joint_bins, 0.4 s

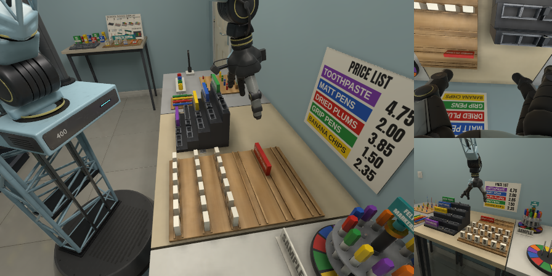R joints 5 28 30 106 -20 38 -80, 708 215 212, 19 9 -98, -41 91 0, 133, tips 0 -79 176, 30 125 157, 0 77 178, -30 125 157. Torso joints 545. Base. Camera 748 -404 525, -23 76 -61, 96 27 -3

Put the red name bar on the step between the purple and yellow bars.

142 151 122 113 122 122 108 224 128 128 128 128 128 128 128 128 128 128 128 128 128 128 128 128
